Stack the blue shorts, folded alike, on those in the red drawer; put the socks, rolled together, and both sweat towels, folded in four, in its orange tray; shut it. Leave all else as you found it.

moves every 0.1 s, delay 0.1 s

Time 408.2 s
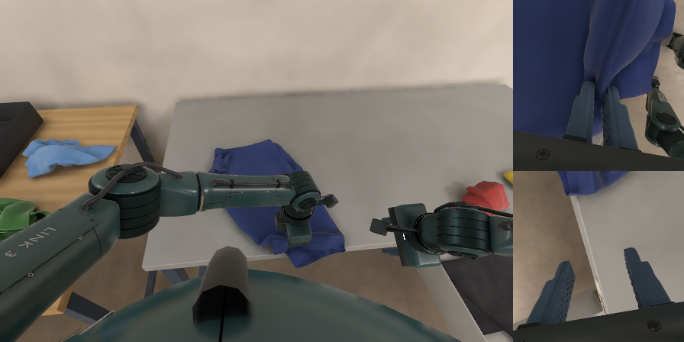C548 R568633316496591542490458590049e628547261 L516653323500600500511500401010e450572298 E494549

R489500506 L489500506 B493489500
R489500507 L489500506 B493489500
R488500507 L488501507e492496503 B492489500
R487500507 L487500507 B492488501
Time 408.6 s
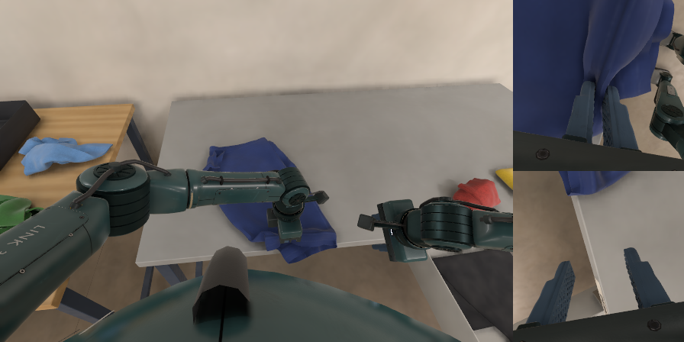C548 R564633319496591542490458590049e626550266 L511653326500600500511500401010e447571298 E494549

R487500506e492506516 L487500507 B492487501
R486500507e493505516 L486500508 B491487500
R486500508e492507515 L486500508 B491487500
R486500507e492505515 L486500508 B491487500
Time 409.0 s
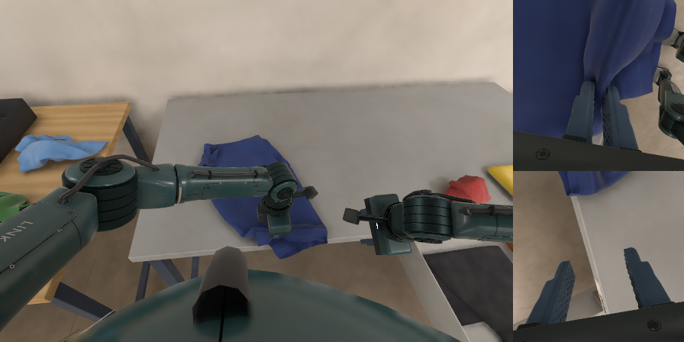C548 R557633322496591542490458590049e623553273 L504653329500600500511500401010e442570299 E494549

R486500507e492506514 L486501508 B491487500
R486500508e491507514 L486501508 B491486500
R485500508 L485500508 B490486500
R485500508 L486500508 B490486500
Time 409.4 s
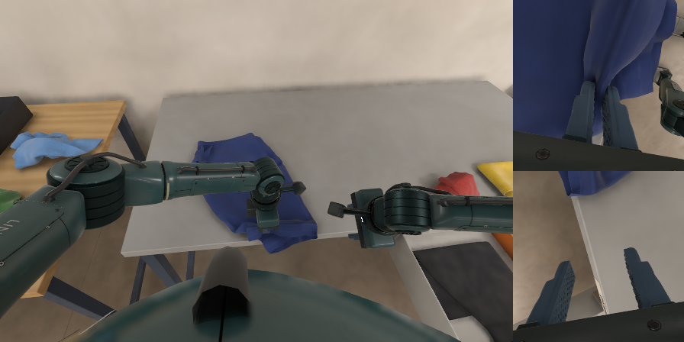C548 R551633325496591542490458590049e619556279 L498653332500600500511500401010e438569299 E494549

R485499507 L486500508 B491486500
R486500508 L486500508 B491486500
R486500508 L485500509 B491487500
R486500507 L486500508 B491487500
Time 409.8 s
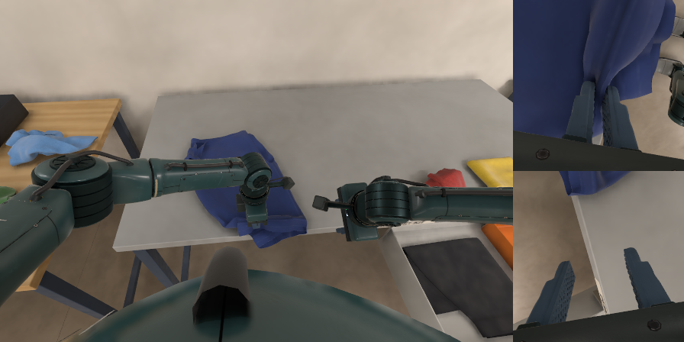C548 R545633329496591541490458590049e614558285 L492653336500600500511500401010e433569299 E494549

R486500507 L486500508 B491487500
R487500507 L487500507 B491487500
R488500507 L487500507 B492487501
R488500507 L488500507 B492488501
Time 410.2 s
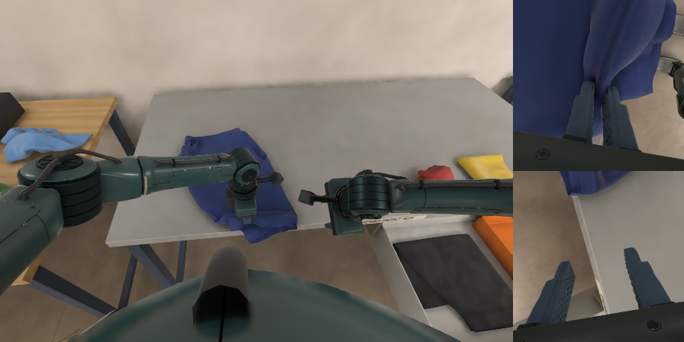C548 R539633332496591542490458590049e610561290 L486653339500600500511500401010e430569299 E494549

R487500507 L488500507 B492489500
R488500506 L489500506 B493490500
R489499505 L489500506 B493490500
R490500506 L490501506 B493490500
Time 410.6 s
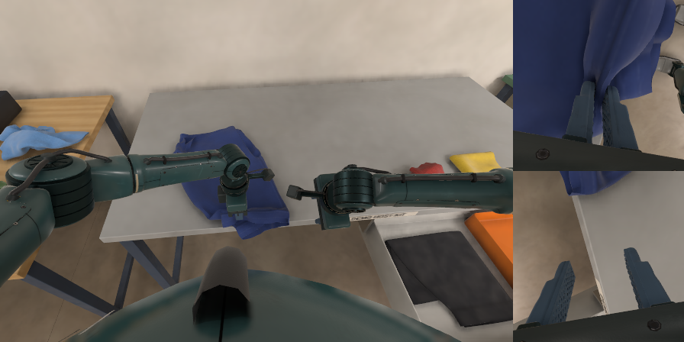C548 R533633335496591541490458590049e605562294 L480653342500600500511500401010e427568299 E494549

R491500505 L491500505 B494491500
R492500504 L492500505e497496501 B495492500
R492500505 L492500505 B495493500
R493500504 L493500504 B495493500
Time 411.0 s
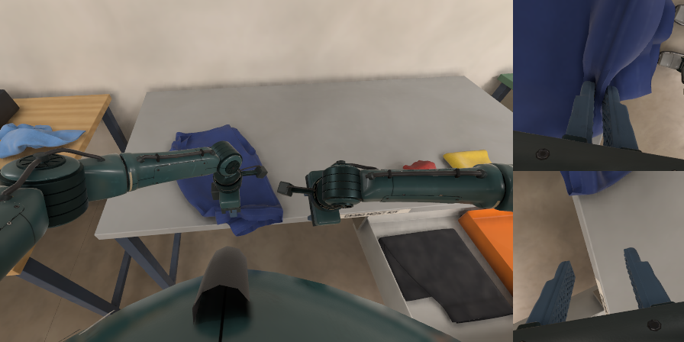C548 R529633337496591542490458590049e602563297 L476653344500600500511500401010e425567299 E494549

R494500503 L494500503 B496494500
R495500503 L495500502 B497495500
R496500502500501500500 L496501502 B497496500
R497500502 L497501502 B498497500
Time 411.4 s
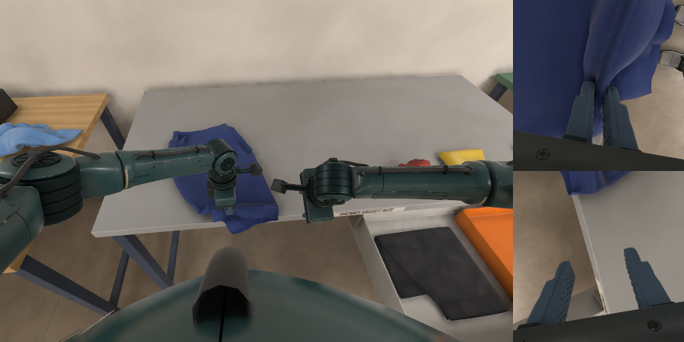C548 R527633338496591542491458590049e599564298 L474653345500600500511500401010e424567299 E494549

R497500501 L498500501 B499498500
L498500501 B499498500
hold
hold
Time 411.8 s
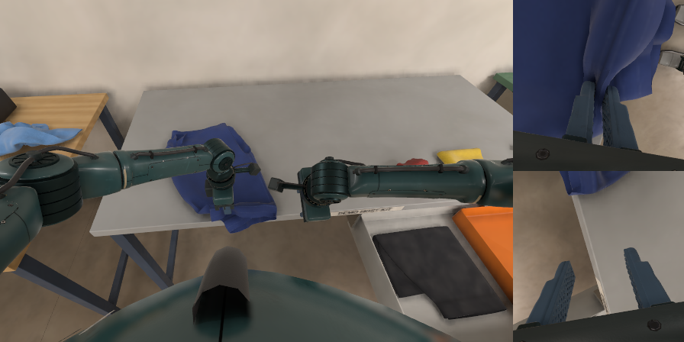C548 R526633338496591542491458590049e598564299 L473653346500600500511500401010e424567299 E494549

hold
hold
L501489501500499500500
L502479502500497500500
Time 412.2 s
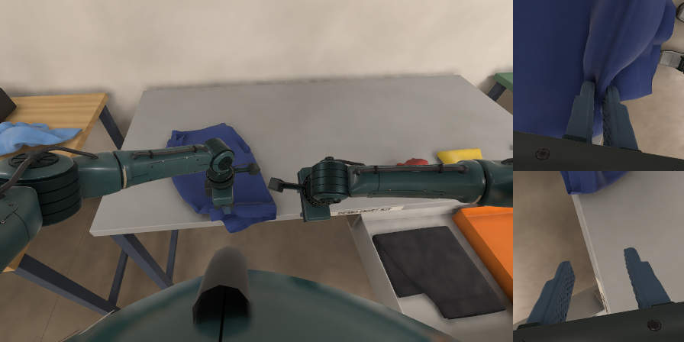C548 R526633338496591542491458590049e598564299 L473652346500600500511500401010e423566299 E494549

L503479503500497500500
L505484502500497500500
L508490501500496500500
L510494501499495501500
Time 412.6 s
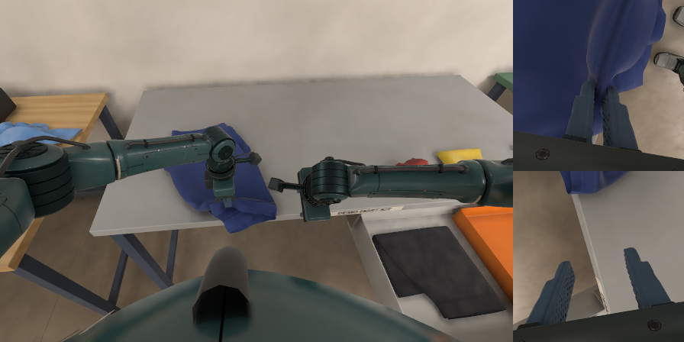C548 R526633338496591542491458590049e598564299 L475644347500600500516500401010e423563300 E494549

L515498501499494500500
L519500500500494500500
L516501499500494500500
L512502499500495500500
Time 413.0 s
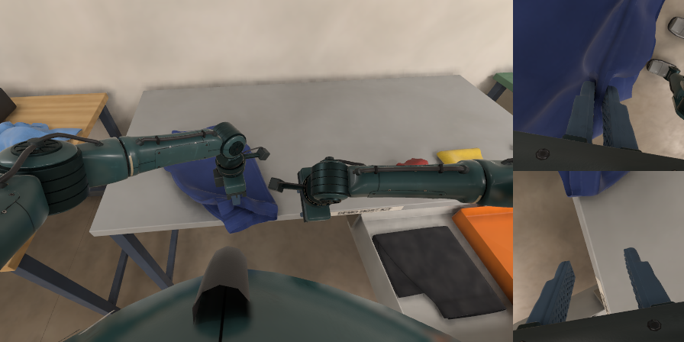C548 R526633338496591542491458590049e598564299 L481643347500600499525500403010e429564301 E494549

L507508499500497500500
L504514499501498500500
L502520498501498500500
L502522498500498500500
